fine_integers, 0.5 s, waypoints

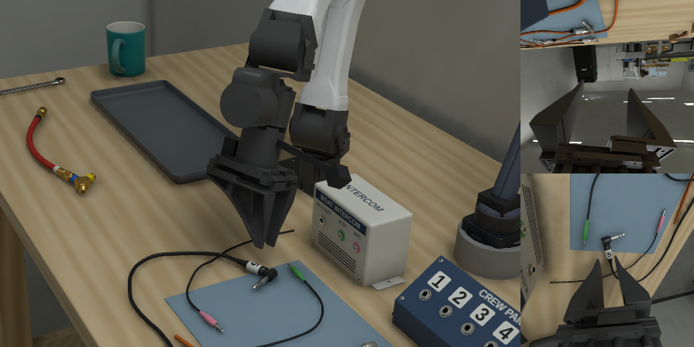R 277 -150 49, 32 9 -94, 90 29 34, 25. L 271 318 126, 93 -17 -32, 26 94 24, 75. Camera 877 617 639, -54 -71 -45, -81 59 4
27698,-15015,4881,17142,23437,3970,2500,27084,31838,12632,4146,18549,493,7500

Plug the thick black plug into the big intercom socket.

28552,-14374,2671,17205,23603,4020,2197,27084,31837,12628,4146,18550,493,7500
